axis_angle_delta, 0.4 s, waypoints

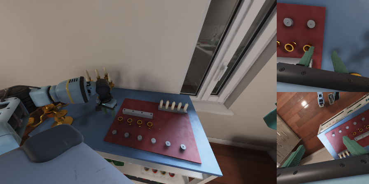R 334 -147 480, 0 0 -100, 0 100 0, 110. L 419 411 115, 0 1 -100, -16 99 1, 51. Base. Head 30 36. Camera 163 44 590, 70 40 -59, 50 -87 0

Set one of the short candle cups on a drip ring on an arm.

right position: 0.0 0.0 0.0
left position: 3.8 -4.8 -4.4; rotation: -0.08 -0.01 1.00 10.2
